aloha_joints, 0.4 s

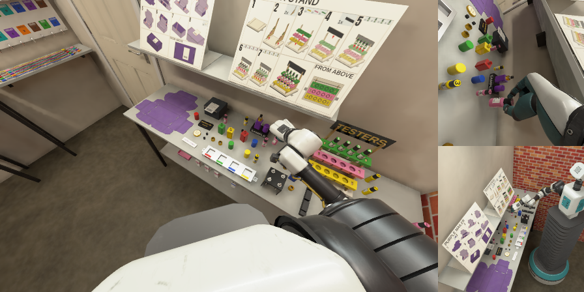R joints -20 45 129 6 -59 8, 410 -381 183, 27 -44 -86, 94 31 14, 6, tips 16 31 124, 15 60 126, 7 45 63, -10 42 56, -22 41 51. Torso joints 439. Base. Head -14 55. Camera 69 -15 711, 55 -14 -82, -24 -97 0
[-0.343, 0.781, 2.259, 0.109, -1.021, 0.137, 0.07, 0.016, 0.031, 0.124, 0.015, 0.060, 0.126, 0.007, 0.045, 0.063, -0.010, 0.042, 0.056, -0.022, 0.041, 0.051, 0.439, 0.000, 0.000, 0.000, -0.245, 0.961]

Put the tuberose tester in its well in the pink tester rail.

[-0.340, 0.773, 2.260, 0.108, -1.028, 0.126, 0.00, 0.016, 0.041, 0.121, 0.016, 0.052, 0.123, 0.007, 0.045, 0.063, -0.010, 0.042, 0.056, -0.021, 0.041, 0.051, 0.439, -0.042, -0.042, -0.110, -0.245, 0.961]
